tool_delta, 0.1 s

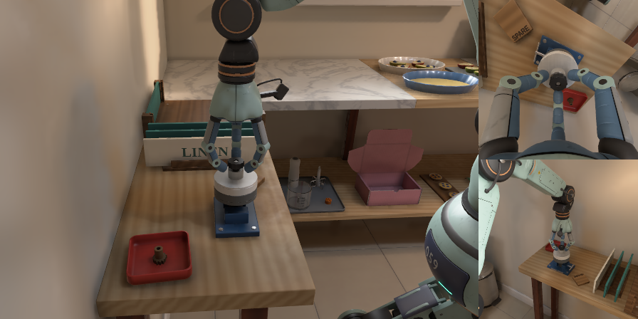R -1 330 618, 0 100 0, -2 0 -100, 36, tips 0 -26 146, 23 13 147, -22 13 146. Base. Camera 456, 1 47 88, 100 -1 0

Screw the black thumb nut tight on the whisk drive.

R500500500500500500498t500503500i498499500m502499500 B500500500
